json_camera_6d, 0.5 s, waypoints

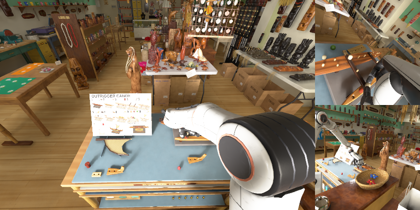R 195 193 823, 6 76 65, 85 -37 36, 0, tips 25 51 153, 26 81 156, 9 64 89, -14 60 80, -31 59 73. Base. Camera 758, 0 -78 -62
{"arm": {"position": [0.195, 0.193, 0.823], "rotation": [-0.516, -0.534, 0.670, 0.855, -0.374, 0.360], "gripper": 0.000, "thumb": [0.025, 0.051, 0.153], "index": [0.026, 0.081, 0.156], "middle": [0.009, 0.064, 0.089], "ring": [-0.014, 0.060, 0.080], "little": [-0.031, 0.059, 0.073]}, "base": [0.000, 0.000, 0.000]}

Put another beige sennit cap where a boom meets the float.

{"arm": {"position": [0.195, 0.192, 0.823], "rotation": [-0.516, -0.534, 0.670, 0.855, -0.374, 0.360], "gripper": 0.005, "thumb": [0.024, 0.047, 0.154], "index": [0.026, 0.084, 0.156], "middle": [0.009, 0.064, 0.089], "ring": [-0.014, 0.059, 0.080], "little": [-0.030, 0.059, 0.073]}, "base": [0.000, 0.000, 0.000]}
